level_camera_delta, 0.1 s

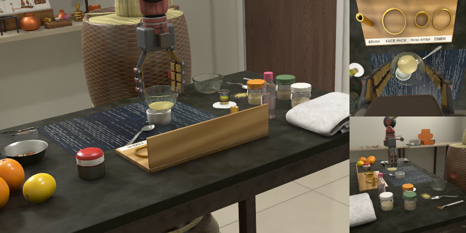R -68 431 1519, 0 100 0, -83 0 -55, 102. Camera 540, -2 32 95, 100 6 0

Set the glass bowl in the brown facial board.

R538501467499500499492
